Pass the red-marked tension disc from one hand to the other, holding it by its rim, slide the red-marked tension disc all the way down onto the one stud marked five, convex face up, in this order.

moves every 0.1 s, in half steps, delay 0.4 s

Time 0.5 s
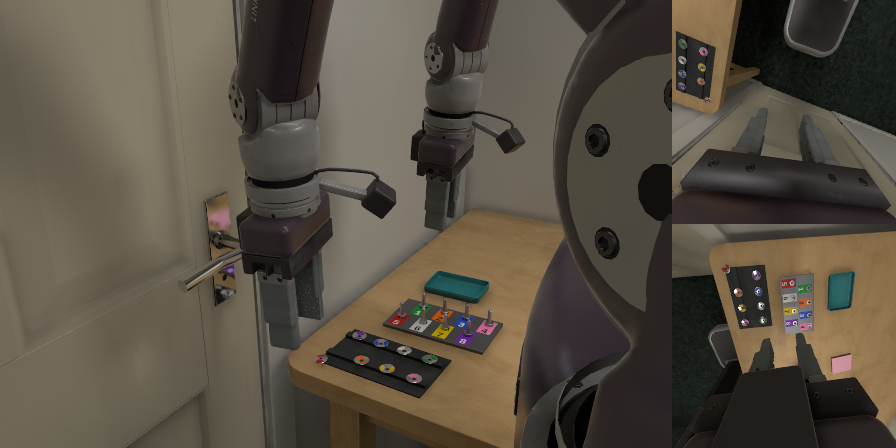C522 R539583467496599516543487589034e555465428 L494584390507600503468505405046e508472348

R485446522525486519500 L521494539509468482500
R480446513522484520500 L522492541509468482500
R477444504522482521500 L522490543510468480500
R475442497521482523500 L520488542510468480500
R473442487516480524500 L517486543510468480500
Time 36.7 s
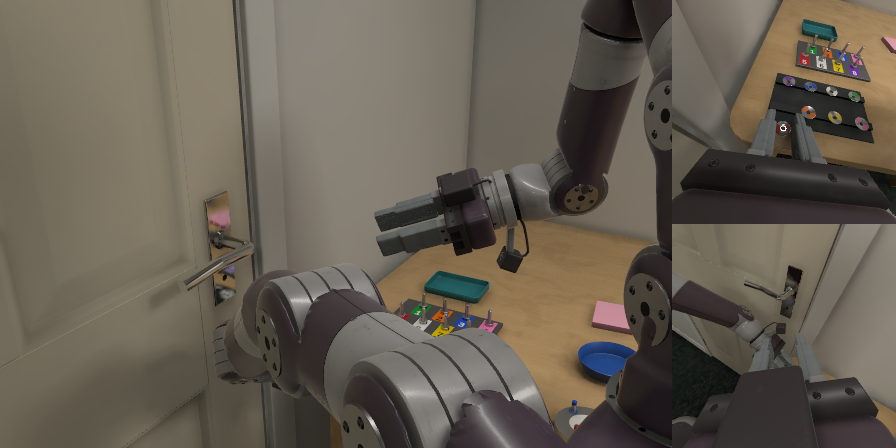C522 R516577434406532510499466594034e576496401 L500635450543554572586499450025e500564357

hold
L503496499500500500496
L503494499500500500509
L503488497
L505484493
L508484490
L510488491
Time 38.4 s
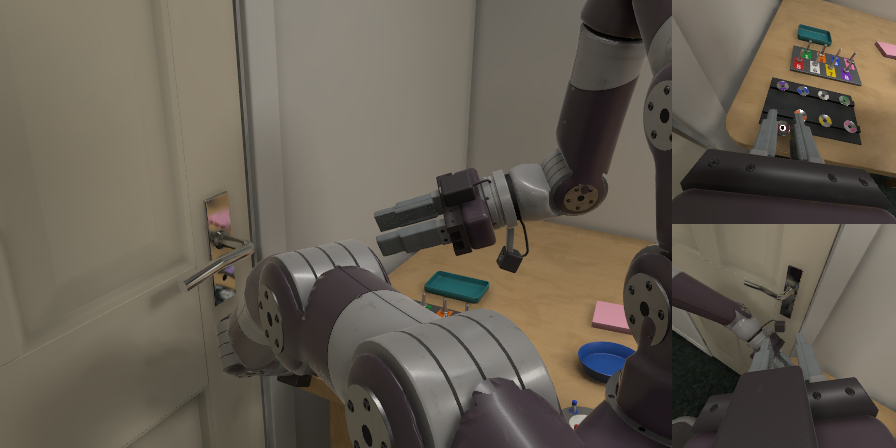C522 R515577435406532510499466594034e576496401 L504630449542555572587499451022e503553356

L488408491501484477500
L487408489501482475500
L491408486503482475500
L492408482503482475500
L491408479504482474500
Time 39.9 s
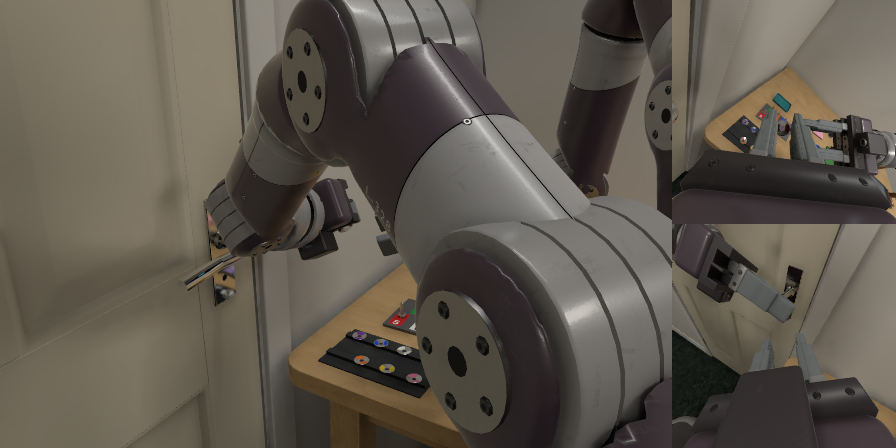C522 R516577434406532510499466594034e576496401 L504571435535536587588455484022e510510334

hold
hold
R488494497501508498494
R475488497500516494500e488488459
R467486496500516494500e487486452 L500498496
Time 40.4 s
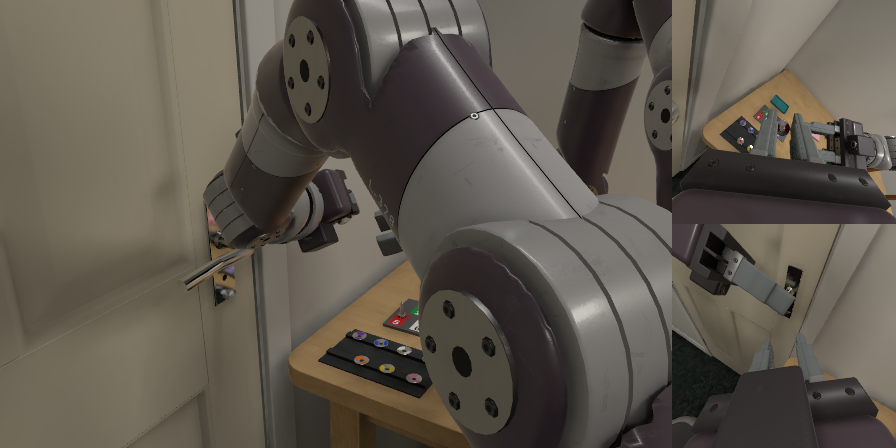C522 R516577434406532510499466594034e576496401 L504570435535536587587454484022e511510334

R465486495500514496500e490492460 Le499494504
R471490497
R481492499
R489496500
R493496497
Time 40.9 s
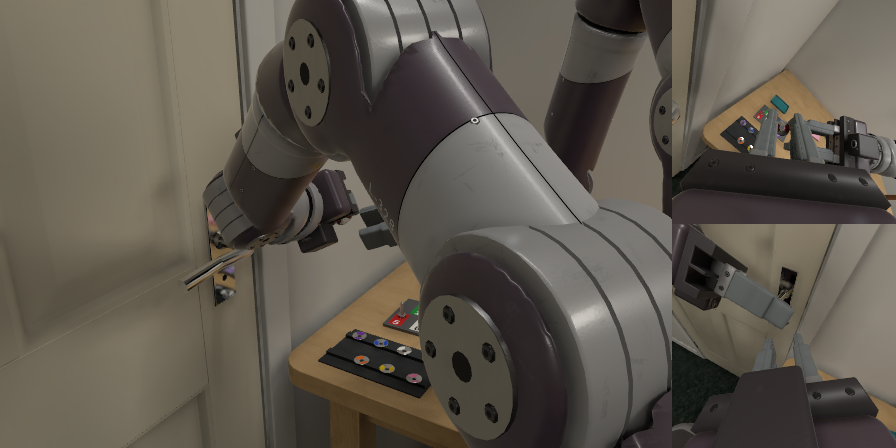C522 R509574434409535520508466594028e573493392 L504570435535536587587454484022e510510334

hold
R500496496
hold
R501498498
hold
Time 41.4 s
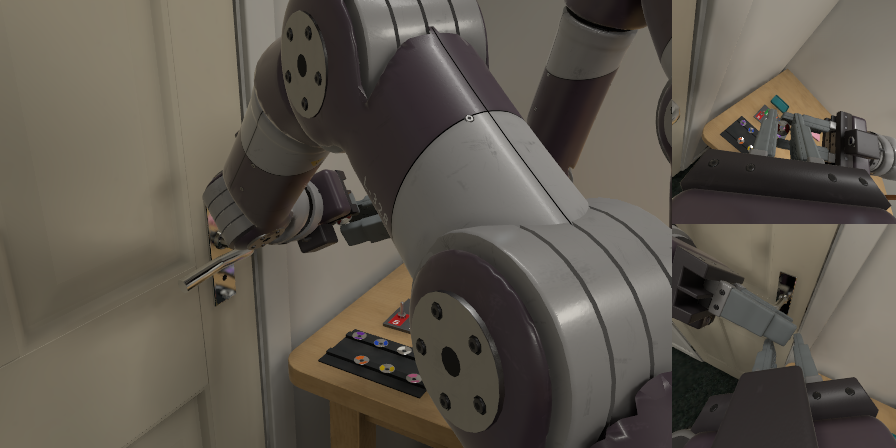C522 R505574435409535521508466594028e572493391 L504570435535536587587454484022e510509334

hold
R500496496
hold
R499498497
hold
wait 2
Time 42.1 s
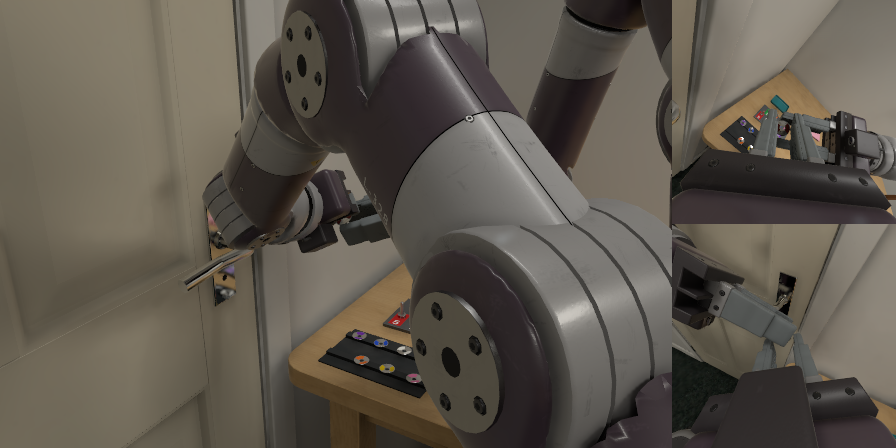C522 R505573435409535521509466594028e572493391 L504570435535536587587454484022e510509334

R501496496503500499497
R501496496503500499496
R501498496500500500500
R501498496500500500497
hold
hold
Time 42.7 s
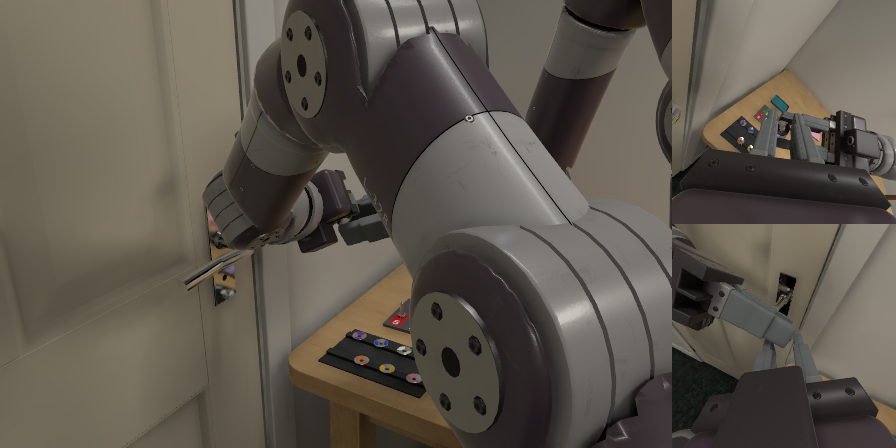C522 R505573435409535521508465593025e571493391 L504570435535536587587454484022e510509334

hold
hold
L501498498500500500512
hold
hold
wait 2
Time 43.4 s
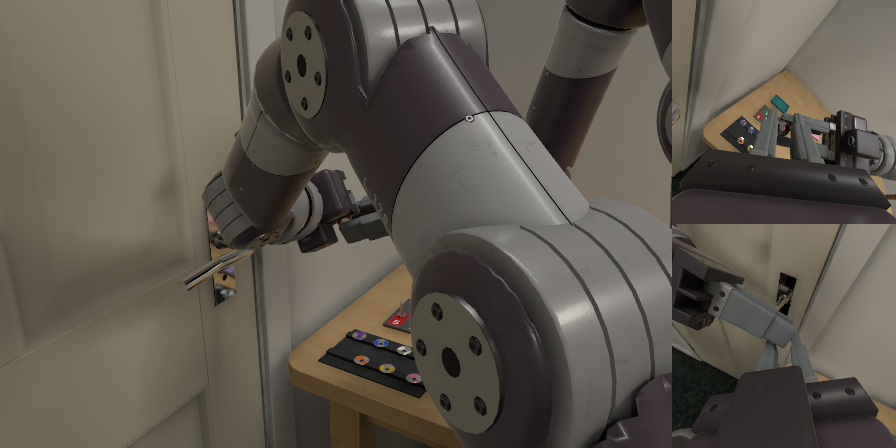C522 R505573435409536521508465593022e572493391 L504570435535536587587454484022e510509334

hold
R520502497 L493482491
R543508500 L484468485
R555516520507504494500 L483462484
R552524542517506485500 L484468487
R535528563523508479500 L490480492
R520528575525510475500
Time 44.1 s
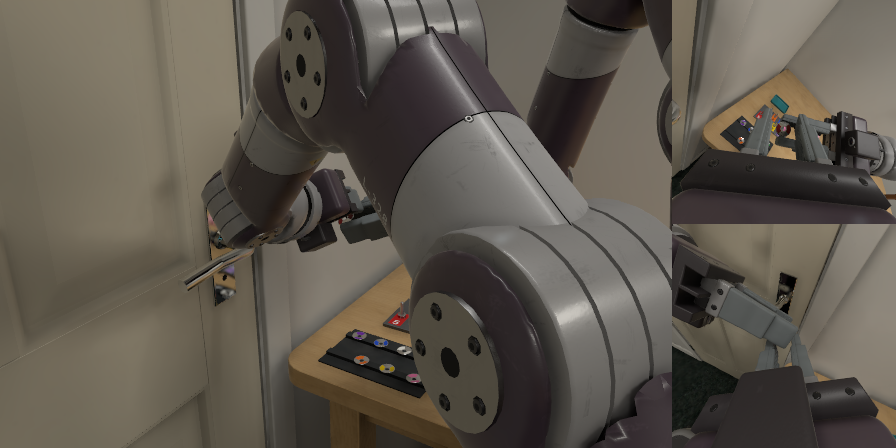C522 R508574435409536521508465593022e573493392 L503568434535536587587454484034e510508332

R514526579526512472500
R515526577526512472500
R515526575525510469500
R516526573521510468500
R519526572520510467500
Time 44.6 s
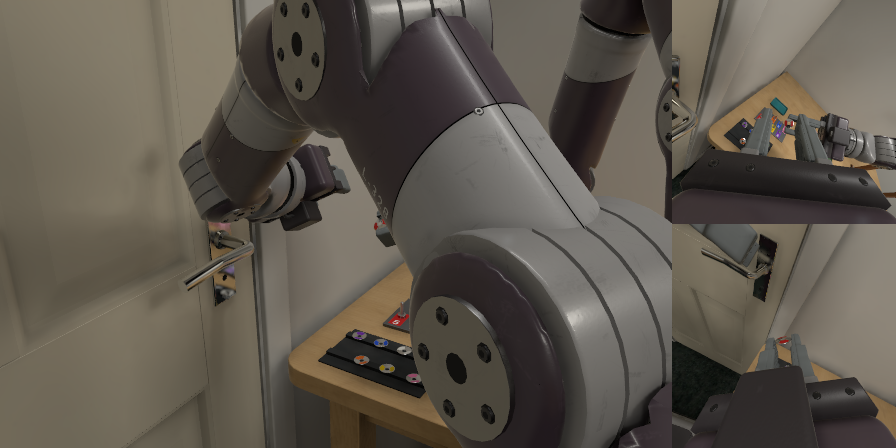C522 R518581450417545533507449586022e574495398 L500563433535536587587454484034e510506331

R522526569518508464500
R522528565517508464500
R522528563515506463500
R524528559513506462500
R524530555508504462500
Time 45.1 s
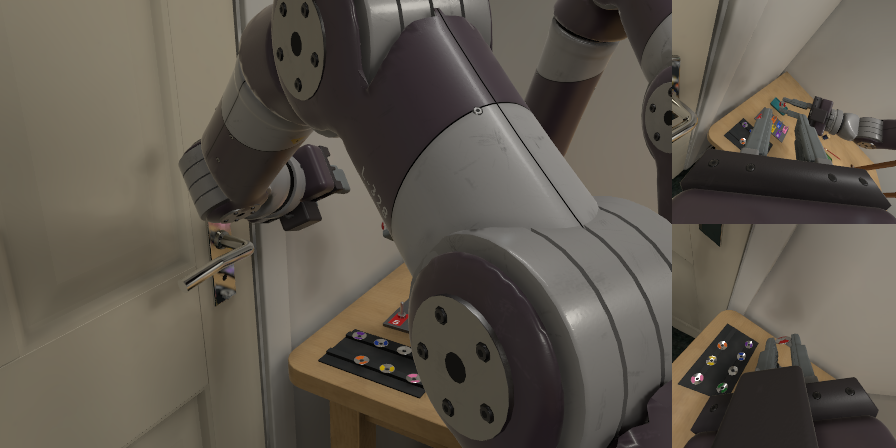C522 R522589470435558549496433574022e571499404 L500563433535536587587454484034e510506330

R522530547505502461500
R522530541503502460500
R519532533498500461500
R518534526496496462500
R513534520491494462500
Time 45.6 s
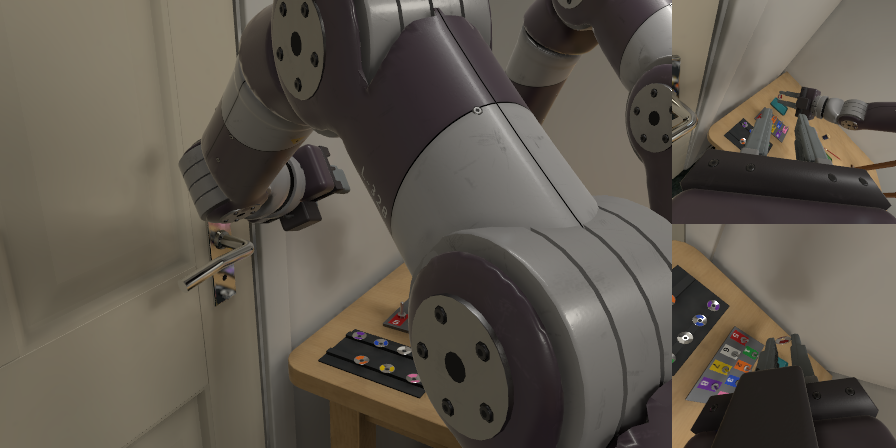C522 R528598486459571558475431567022e566505411 L500563433535536587587454484034e510506330

R510534513488494465500
R506534502483492467500
R502534494480488468500
R496534483479486472500
R492532477475486477500
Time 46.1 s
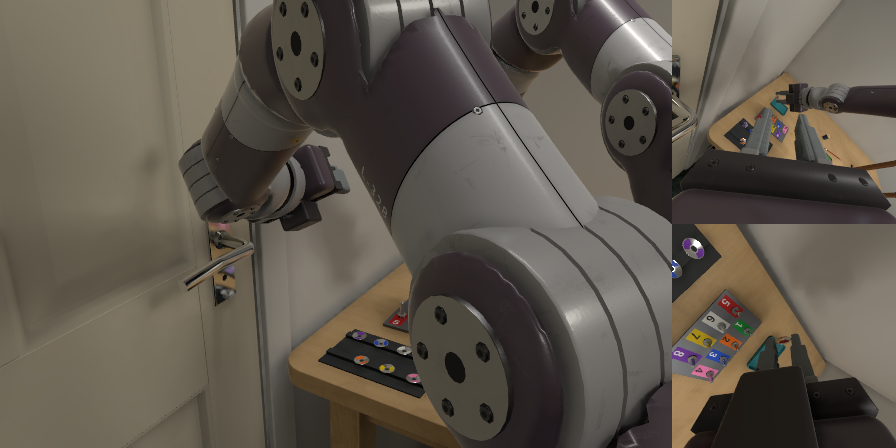C522 R533608494485584553451447569022e559510420 L500563433535536587587454484034e510506330

R486530471473484481500
R483530467472482484500
R484526465473480487500
R483520467476482490500
R485512473481488494500
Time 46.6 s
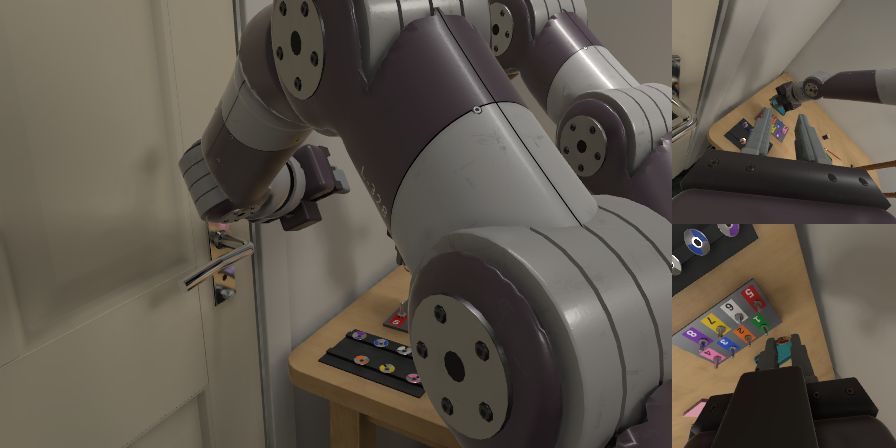C522 R532617491502595533433477570022e552517426 L500563433535536587587454484034e510506330

R490506481488492497500
R496502490494496498500
R500500496498498499500
R501498498
hold
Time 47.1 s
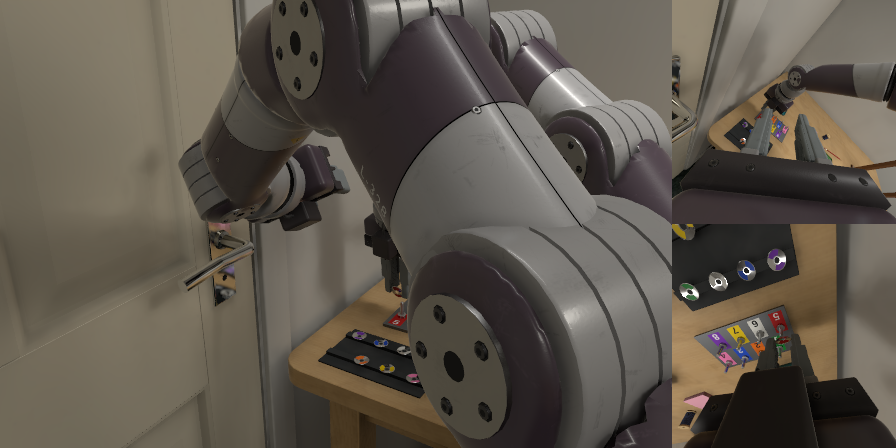C522 R527623484508599513422498563022e548523428 L500563433535536587587454484034e510506330

hold
hold
R501496498
hold
R500496500
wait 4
